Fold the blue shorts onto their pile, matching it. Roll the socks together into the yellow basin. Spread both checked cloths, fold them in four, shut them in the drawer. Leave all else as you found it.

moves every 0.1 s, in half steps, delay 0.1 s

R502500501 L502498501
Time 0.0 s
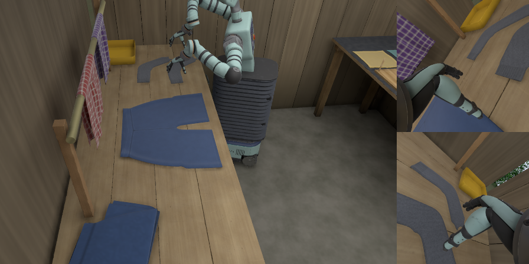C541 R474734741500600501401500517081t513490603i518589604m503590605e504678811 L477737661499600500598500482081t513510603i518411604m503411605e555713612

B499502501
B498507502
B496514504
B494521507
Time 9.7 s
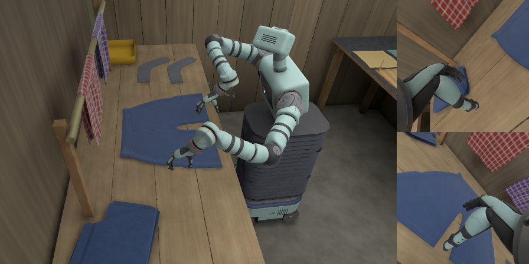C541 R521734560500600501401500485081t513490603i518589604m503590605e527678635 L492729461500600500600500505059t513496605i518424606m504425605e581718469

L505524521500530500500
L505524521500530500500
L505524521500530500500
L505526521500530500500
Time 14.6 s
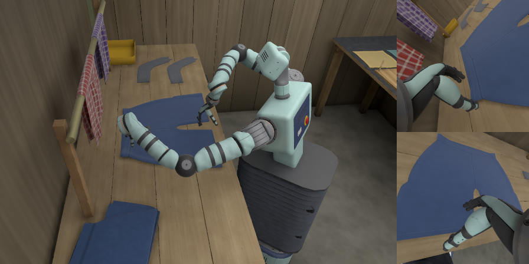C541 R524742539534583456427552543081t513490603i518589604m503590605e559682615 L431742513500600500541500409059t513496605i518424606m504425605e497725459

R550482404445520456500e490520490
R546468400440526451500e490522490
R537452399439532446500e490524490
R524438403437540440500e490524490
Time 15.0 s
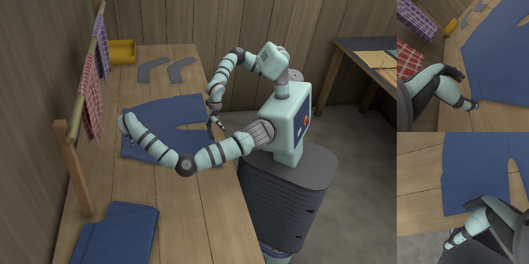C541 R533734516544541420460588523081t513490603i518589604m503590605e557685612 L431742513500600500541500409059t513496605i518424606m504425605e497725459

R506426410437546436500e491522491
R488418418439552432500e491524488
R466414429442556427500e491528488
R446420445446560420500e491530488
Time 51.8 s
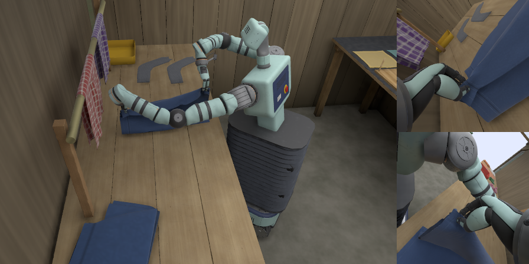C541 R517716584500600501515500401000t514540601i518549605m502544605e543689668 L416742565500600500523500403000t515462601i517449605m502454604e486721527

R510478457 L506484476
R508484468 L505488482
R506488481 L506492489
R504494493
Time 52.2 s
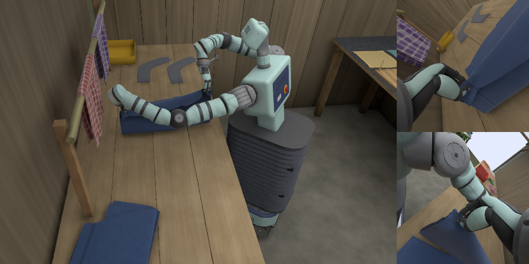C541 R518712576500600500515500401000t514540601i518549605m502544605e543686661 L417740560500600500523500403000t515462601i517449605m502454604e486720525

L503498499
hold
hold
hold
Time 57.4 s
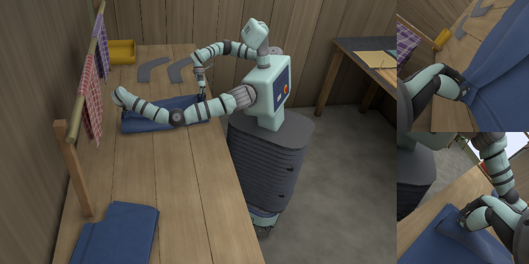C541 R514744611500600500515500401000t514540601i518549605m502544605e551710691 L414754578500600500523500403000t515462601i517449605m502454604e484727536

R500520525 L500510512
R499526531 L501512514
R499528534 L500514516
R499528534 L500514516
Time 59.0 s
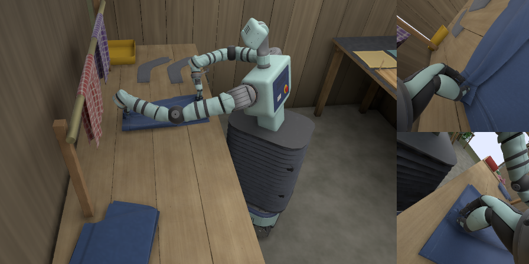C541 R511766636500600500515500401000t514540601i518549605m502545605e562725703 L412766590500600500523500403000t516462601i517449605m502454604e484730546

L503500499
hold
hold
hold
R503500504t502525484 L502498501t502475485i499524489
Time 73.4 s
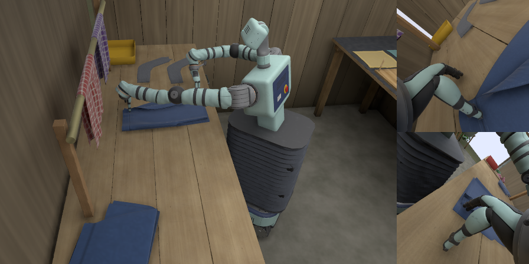C541 R508767661500600500515500401081t513490603i518589604m503589605e569724710 L409768613500600500531500405081t513511603i518412605m503410605e482718570

R504478523500514500500 L517498511
R504468534500522500500 L524498515
R504460543500526500500 L529498518
R504462546500530500500 L531498522
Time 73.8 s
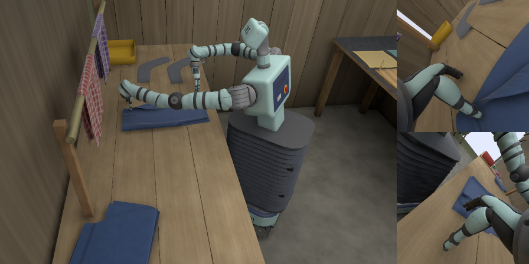C541 R508762667500600500502500400081t513490603i518589604m503589605e574720714 L412768616500600500531500405081t513511603i518412605m503410605e483727564

R505468541500530500500 L531500522
R505474537500530500500 L530500521
R505478532500530500500 L530498521500500500500
R505480532500530500500 L530498521
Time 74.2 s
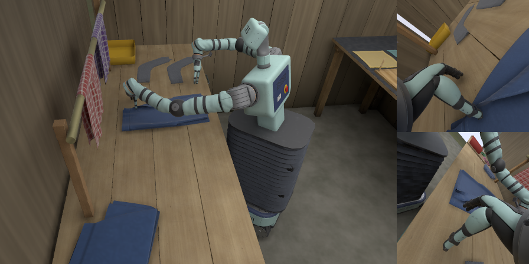C541 R508755676500600500479500402081t513490603i518589604m503589605e581716720 L418768621500600500532500405081t513511603i518412605m503410605e485733560

R504480534500530500500 L530500521
R504480534500530500500e530478516 L530500521
R505482532500530500500 L531500519
R505482532500530500500 L531500519
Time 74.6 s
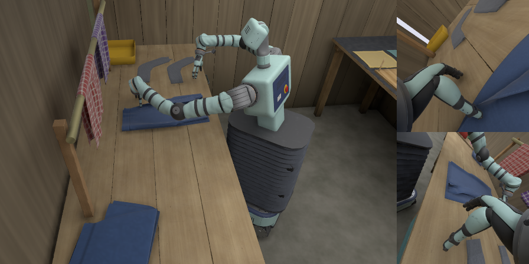C541 R509751683500600500457500410081t513490603i518589604m503589605e588712723 L424768626500600500532500405081t513511603i518412605m503410605e486737559

R506482531500530500500 L531498519
R506482531500530500500 L531498519
R504484530500530500500 L531500519
R504486530500530500500 L532500517
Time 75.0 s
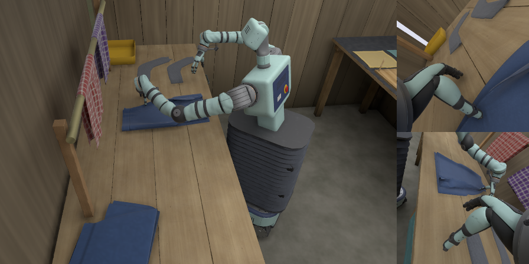C541 R510747690500600500438500422081t513490603i518589604m503589605e594709726 L431767630500600500532500405081t513511603i518412605m503410605e487740558

R505486528500530500500 L532500517
R504486525502530501500 L532500516
R504486525502530501500 L532498516
R505488523500530500500 L533498514
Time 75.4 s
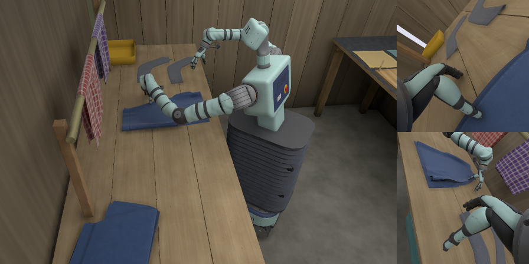C541 R510744697500600500421500438081t513490603i518589604m503589605e599705727 L437768634500600500532500405081t513511603i518412605m503410605e489742557

R505488523500530500500 L533500514
R504488523500530500500 L533500514
R505490521500532500500 L533498514
R505492519502530501500 L533498514
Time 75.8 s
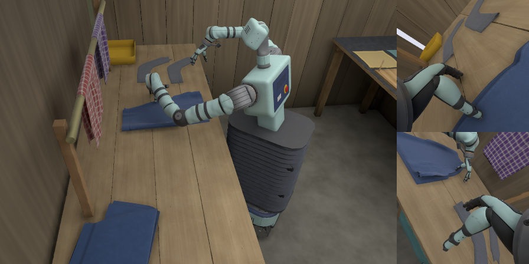C541 R511741702500600500409500458081t513490603i518589604m503589605e603702728 L445768638500600500532500405081t513511603i518412605m503410605e490744557

R506492517502530501500 L533500514
R505494516500530500500 L533500514498500499500
R504494514500530500500 L533500514
R507496513500530500500 L533500514
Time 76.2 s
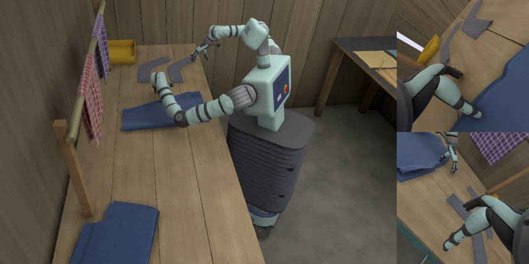C541 R512740706500600500402500480081t513490603i518589604m503589605e606699728 L452767641500600500532500405081t513511603i518412605m503410605e491746557

R506496510500530500500 L533500514
R505498507500524500500 L533498514
R504500505500516500500 L530498512
R504500502500508500500 L518500508
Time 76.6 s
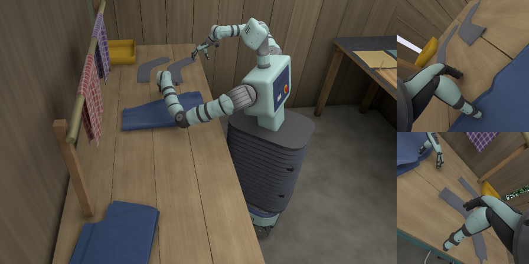C541 R513740708500600500400500500081t513490603i518589604m503589605e608697728 L459767644500600500532500405081t513511603i518412605m503410605e491747558

hold
hold
hold
hold
hold
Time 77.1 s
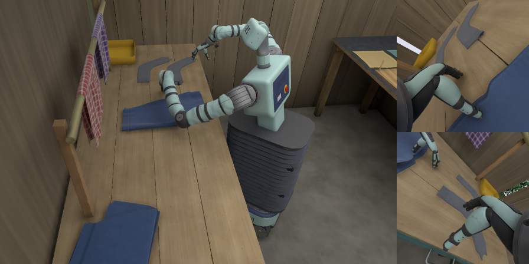C541 R513740709500600500400500502081t513490603i518589604m503589605e608697728 L460768645500600500532500405081t513511603i518412605m503410605e492747558

R499500497 L499500497
hold
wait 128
L501480498
L501460498
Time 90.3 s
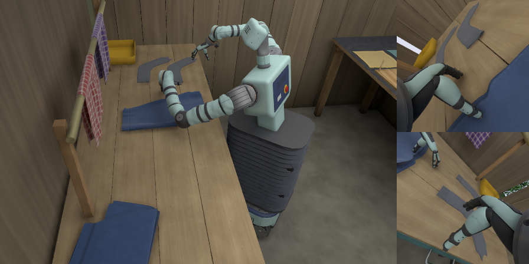C541 R513740708500600500400500502081t513490603i518589604m503589605e607697728 L460767645500600500532500405081t513511603i518412605m503410605e491747558

R503498499502504501500 L503446499500496500500
R502498496502508501500 L503442499500490500500
R494500490500512500500 L504446500500482500500
R489502483500518500500 L509454500500474500500
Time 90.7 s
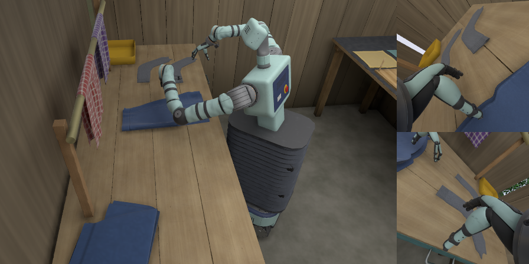C541 R513739708500600500400500506081t513490603i518589604m503589605e607697728 L460756645500600500537500407081t513511603i518412605m503410605e488740559

R481502471500520500500 L513458501500470500500
R475502463500520500500 L518460501500470500500
R469504453500520500500 L521466503499470502500
R462506445500520500500e431496480 L526470503499468502500
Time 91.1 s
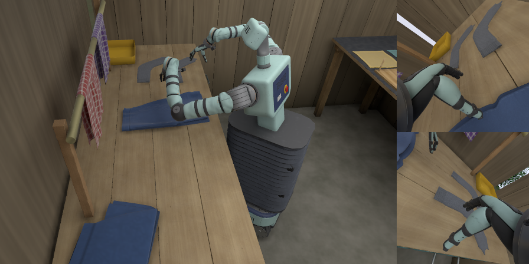C541 R508740702500600500402500521081t513490603i518589604m503589605e597697726 L463747645500600500556500417081t513511603i518412605m503410605e486735561

R455506436500522500500e421492473 L530476503500470500500
R453504433502520501500 L532484504500470500500
R458504440502516501500 L528490504500476500500
R471504454500512500500 L521494503500484500500
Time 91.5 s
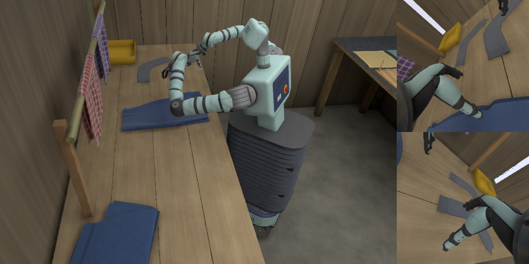C541 R498742688500600500407500536081t513490603i518589604m503589605e581696720 L469742646499600500574501432081t513511603i518412605m503410605e485731564

R485502473 L513498501500492500500
hold
hold
hold
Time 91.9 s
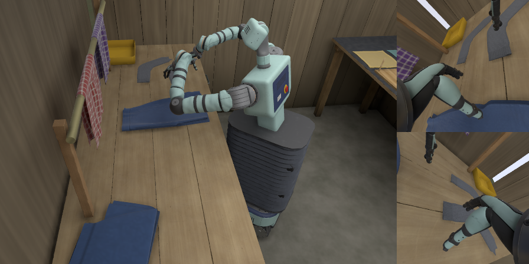C541 R494742683501600500408500540081t513490603i518589604m503589605e577696718 L471742647499600500577501436081t513511603i518412605m503410605e485731565

hold
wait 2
L503498499 B500499502
B500496510
B500491523
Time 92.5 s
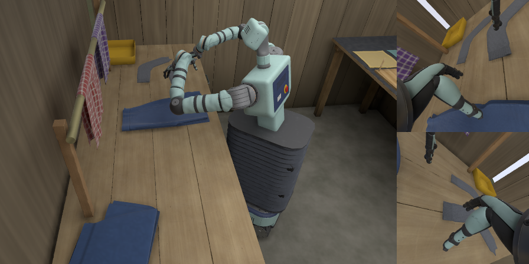C541 R494742683500600500408500539081t513490603i518589604m503589605e576696718 L471742646499600500577501437081t513511603i518412605m503410605e485731564

B501486536
B501482546
B501478556
B502475564
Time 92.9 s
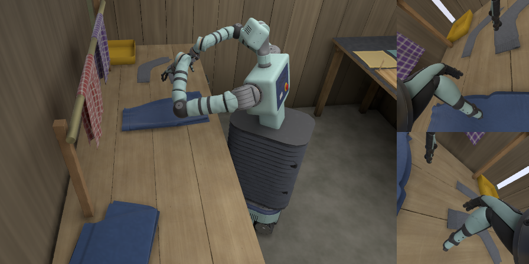C541 R487742675500600500404500528081t513490603i518589604m503589605e563696719 L468742635499600500584500446081t513511603i518412605m503410605e493731554

B502473570
B502472574
B503471576
B503471575
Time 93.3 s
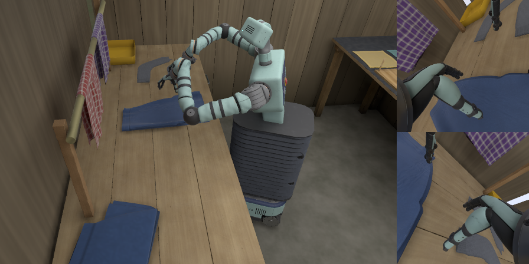C541 R476742657500600500400500506081t513490603i518589604m503589605e540696717 L467742615499600500594501466081t513511603i518412605m503410605e509731540

B502472572
B502474568
B502477561
B501480551
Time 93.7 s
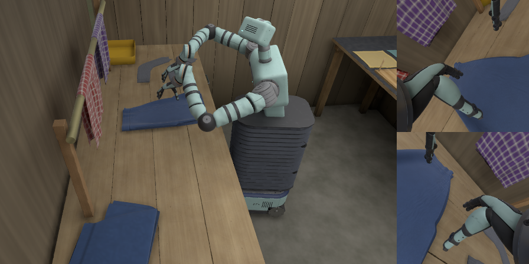C541 R470742638500600500401500485081t513490603i518589604m503589605e520696710 L470742595499600500599501487081t513511603i518412605m503410605e526731531

B500484541
B500489530
B501493517
hold
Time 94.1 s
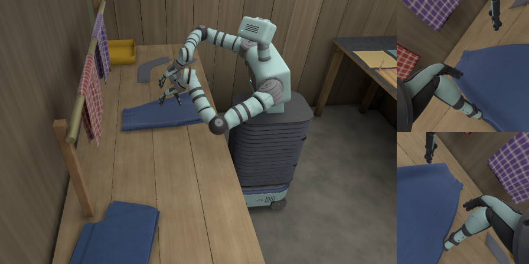C541 R468742628500600500404500474081t513490603i518589604m503589605e511696706 L473742585499600500600501498081t513511603i518412605m503410605e534731528

hold
hold
hold
hold
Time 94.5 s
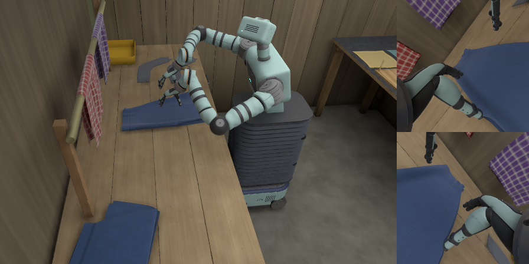C541 R468742627500600500404500473081t513490603i518589604m503589605e511696706 L473742584499600500600501498081t513511603i518412605m503410605e534731528

hold
hold
hold
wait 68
R503508499 L503508499
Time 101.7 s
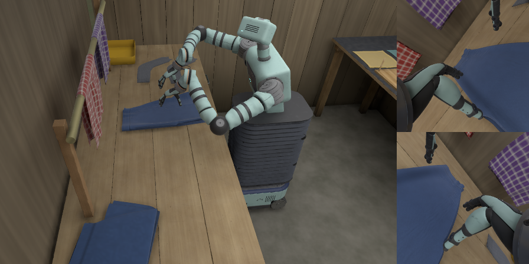C541 R468742627500600500404500473081t513490603i518589604m503589605e511696706 L473742584499600500600501498081t513511603i518412605m503410605e534731528

R501518498 L503518499
R500528496 L504528497
R500536496 L503536495500498500500
R502538496 L503540495
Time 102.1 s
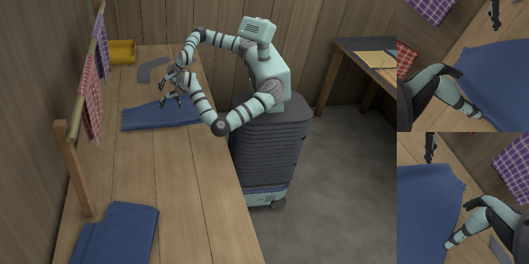C541 R467748627500600500404500473081t513490603i518589604m503589605e510699705 L473748583500600500600500499081t513511603i518412605m503410605e536734528

R503540495500498500500 L505540496
R501540494 L505538496500498500500
R500538496 L505538496
R500538496 L505540496
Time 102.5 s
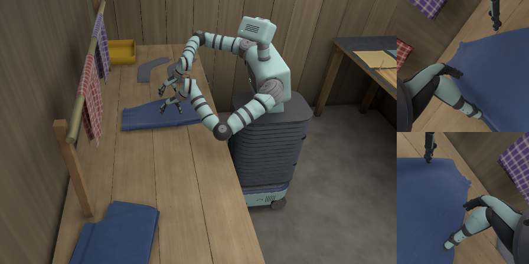C541 R467757625500600501404500472081t513490603i518589604m503589605e510704704 L473757582500600500600500500081t513511603i518412605m503410605e539739527

R503538495 L504538497
R502530496499498502500 L502530496500498500500
R501522498 L502522496
R503514499 L503514499
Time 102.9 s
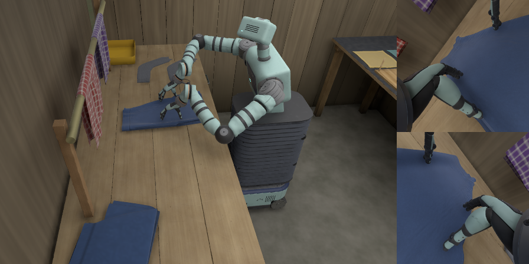C541 R467764625500600500404500471081t513490603i518589604m503589605e509709703 L473764582500600500600500501081t513511603i518412605m503410605e542743526

R503508499 L502508501
R503508499 L502508501
R502510501 L502510501
R502510501 L503510499
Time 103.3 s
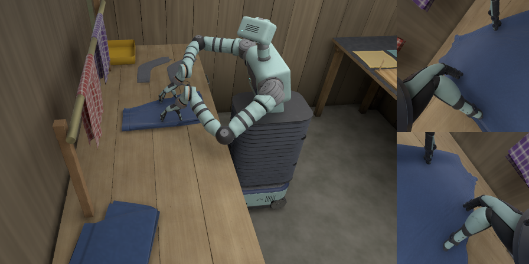C541 R467766624500600500404500471081t513490603i518589604m503589605e509710703 L474766582500600500600500501081t513511603i518412605m503410605e542744527

R500510500 L503510499
R500510500 L503510499
R502510501 L502510501
R502508501 L502510501
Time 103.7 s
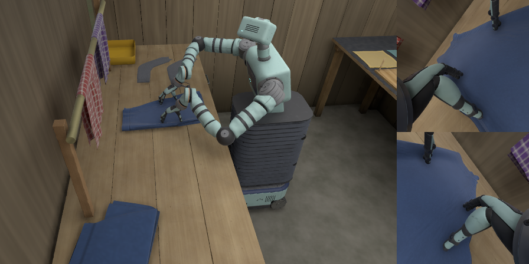C541 R467768624500600500404500471081t513490603i518589604m503589605e509712703 L474768582500600500600500501081t513511603i518412605m503410605e543745527

R502506501
L502504501t499499500
Li500498499
hold
Li501497499
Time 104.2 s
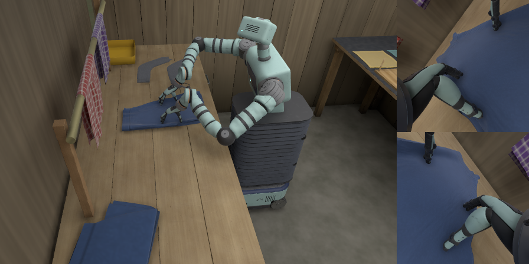C541 R467769624500600500404500471081t513490603i518589604m503590605e510712703 L474769582499600500600501501081t513510603i517413605m503410605e543746527

hold
Li501496499
Lt500499500m501500501
Rt500503501i500496501m500498500 Lt500496502i500501501m501502501
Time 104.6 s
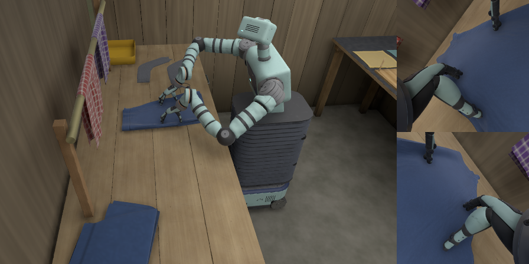C541 R467769624500600500404500471081t513490603i518589604m503590605e510712703 L474769582499600500600501501081t512510603i518409604m503410605e543746527

Rt500506501i500492501m500494500 Lt500488502i500507501m501506500
Lt500490502i499506502m500505500
Ri500494500m500494500 Lt500494500i500505500m500505500
Ri500494500m500494500 L503504499t500496500i500502500m500506501
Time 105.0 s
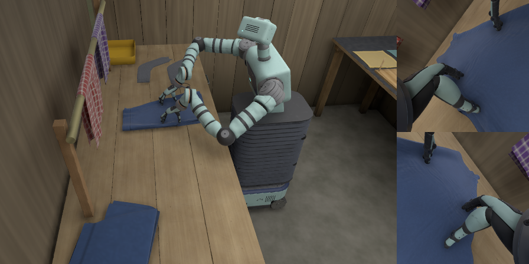C541 R467769625500600500404500471076t513494604i518581605m504585605e509712703 L473769582499600500600501501075t512502605i518416606m503413605e543746527

Ri500494500m500494500 Lt500496500
Rt500498500i500494500m500494500 Lt500495500i500500499m500506500
Rt500496499i500494500m500494500 Lt500495500i500499499
Ri500494500m500494500 Lt500494500i500499499m500505500
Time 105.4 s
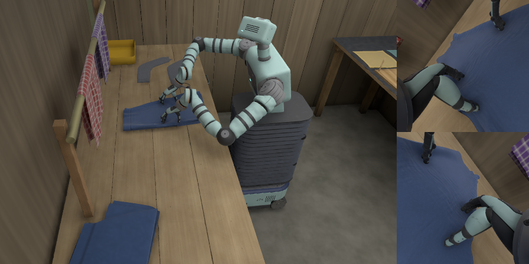C541 R467769625500600500404500471070t513493604i517574605m504579605e509712703 L473768582499600500600501501068t512499604i518418606m503418605e543746527

Ri500494501m500494501 Lt500494500i500494498m500506500
Ri500494500m500495500 Lt500494500
Rm500495500 Lt500494500m500506500
Ri500496500m500495500 Lm500506501
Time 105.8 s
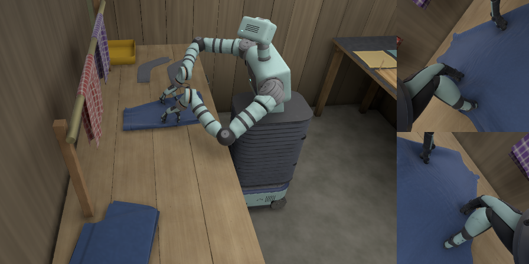C541 R467769625500600500404500471066t513492604i517568605m504573605e509712703 L474769582499600500600501501063t512494604i518417606m503421605e543746527

Ri500495500m500495500 Lt500495500
Ri500495500m500495500 Lt500495500m500505500
Ri500495500m500495500
Ri500495500m500495500 Lt500495500m500505500
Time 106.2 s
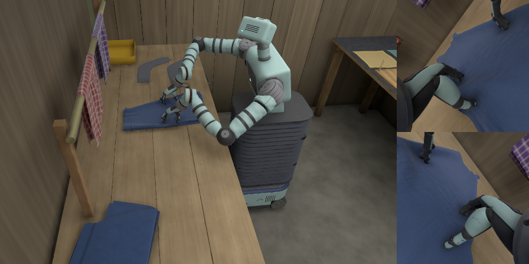C541 R467769625500600500404500471062t513491604i517564605m504568605e510712703 L474768582499600500600501501059t512491604i518417606m503423605e543746527

Ri500495500m500495500 Lm500505500
Ri500494500m500495500 Lm500505500
Ri500494500m500495500 Lt500496500m500505500
Ri500494500m500495500 Lm500505500
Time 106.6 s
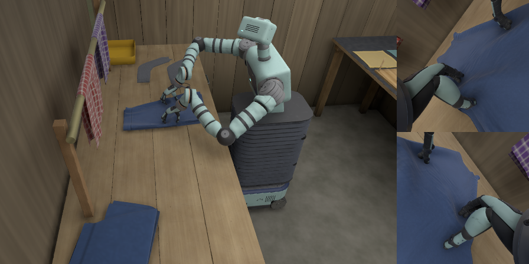C541 R467769625500600500404500471057t513491604i517559606m504563605e510712703 L474768582499600500600501501056t512489604i518416606m503425605e543746527

Ri500493499m500495500 Lm500505500
Ri500493499m500495500 Lm500505500
Ri500493499m500495500 Lm500505500
Ri500495500m500495500 Lt500501500
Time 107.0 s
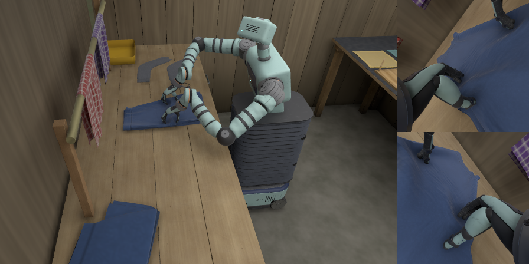C541 R467769625500600500404500471051t513491604i517551605m504557605e509712703 L474768582499600500600501501055t512489604i518416606m503426605e543746527

Ri500496500m500495500 Lm500505500
Ri500495500m500495500
Ri500494500m500494500 Lt501490499i500503501m500503500
Ri500494500m500494500 Lt502475495i499514502m500508499
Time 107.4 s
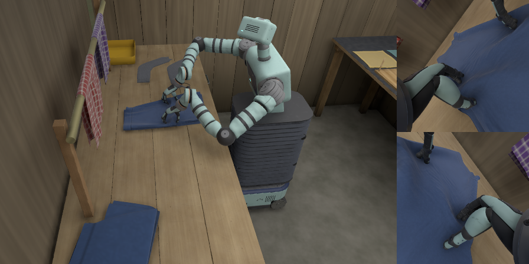C541 R467769625500600500404500471046t513491604i518547606m504552606e509712703 L474768582499600500600501501053t512489604i518417606m503428605e543746527

Ri500493499m500494499 Lt504463488i499524502m501513498
Ri500493498m500494499 Lt503467487i499526499m501514497
Rm500494499 Lt502478490i500524496m500512497
Ri500497499m500495500 Lt501490496i500520495m500509498
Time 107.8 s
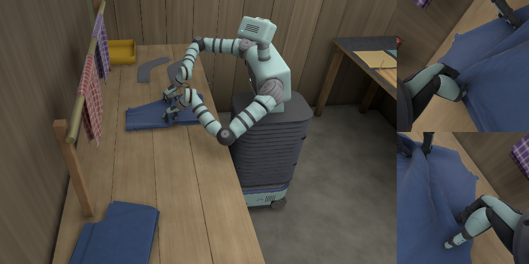C541 R467769625500600500404500471039t513491604i518540605m504546605e510712703 L473768582499600500600501501001t516454594i517438607m504442603e543746527

Rm500495500 Lt501487495i500520492m500516497
Rm500495500
Rm500495500 Lt501486494m500515496
Rt500514502i499494497m500497498 Lt501486492m500516494
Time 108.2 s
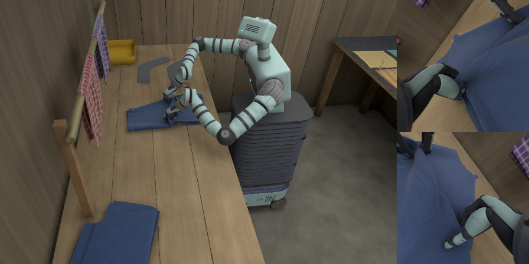C541 R467769625500600500404500471036t513491604i518538604m504541606e509712703 L474768582499600500600501501000t516453596i517441605m503443605e543746527

Rt500530502i498486492m500494495 Lt501485491i500518493m501517494
Rt502543497i496479487m501490493 Li500519493
Rt502538495i497484489
Rt502532491i498489492m501492497
